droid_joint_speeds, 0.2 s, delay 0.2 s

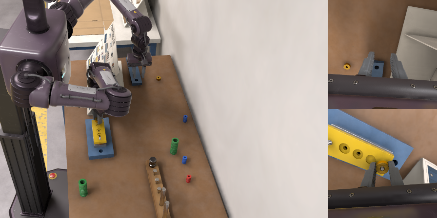R joints 82 -5 -111 110 -74 -15 157, 241 62 79, 0 0 -100, -73 68 0, 25. L joints 113 69 -129 117 -71 -1 62, 394 319 151, 0 0 -100, -96 -28 0, 32. Torso joints 853. Base. Camera 526 -1164 1401, 1 71 -70, 99 8 8

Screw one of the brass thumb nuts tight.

[0.08, -0.03, -0.06, 0.01, 0.08, 0.06, -0.72, 0.69, 0.00, 0.00, 0.00, 0.00, 0.00, 0.00, 0.00, 0.70, 0.000, 0.000, 0.000, 0.00]
